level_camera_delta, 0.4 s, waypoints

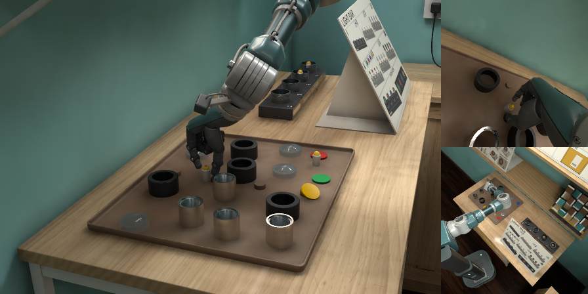R -42 459 989, -1 100 1, -72 -1 70, 17, tips 15 24 125, 15 70 126, 6 43 74, -10 40 66, -21 39 60. Base. Camera 494, -1 39 92, 100 3 0

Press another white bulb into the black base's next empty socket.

R500501501500500500494t500505500i500495500m500500500l500500500 B500500500
